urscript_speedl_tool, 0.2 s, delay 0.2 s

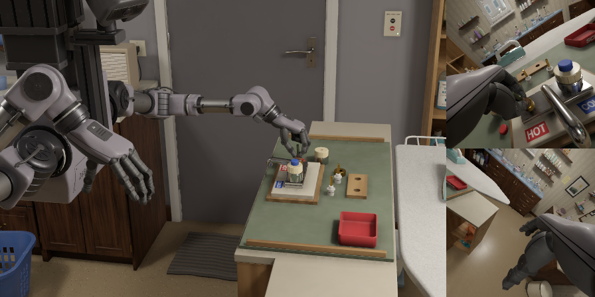R -211 510 1012, 0 100 0, 98 0 -21, 96, tips 15 -12 123, 26 105 124, 5 106 125, -16 106 122, -40 102 103. L 207 835 1866, 15 98 -16, -96 18 21, 4, tips 16 -39 122, 22 -60 124, 5 -57 123, -12 -42 56, -28 -39 51. Base. Camera 927, -2 40 92, 100 4 0

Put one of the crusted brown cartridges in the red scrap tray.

speedl(in_tool([0.000, 0.000, 0.000, 0.00, 0.00, 0.00]), a=5) # right
rq_move(0) # right
set_thumb([0.000, 0.000, 0.000]) # right
set_index([0.000, 0.000, 0.000]) # right
set_middle([0.000, 0.000, 0.000]) # right
set_ring([0.000, 0.000, 0.000]) # right
set_little([0.000, 0.000, 0.000]) # right
speedl(in_tool([0.009, -0.007, -0.008, -0.19, -0.19, 0.00]), a=5) # left
rq_move(255) # left
set_thumb([0.000, 0.000, 0.000]) # left
set_index([0.000, 0.000, 0.000]) # left
set_middle([0.000, 0.000, 0.000]) # left
set_ring([0.000, 0.000, 0.000]) # left
set_little([0.000, 0.000, 0.000]) # left
set_base([0.000, 0.000, 0.00])
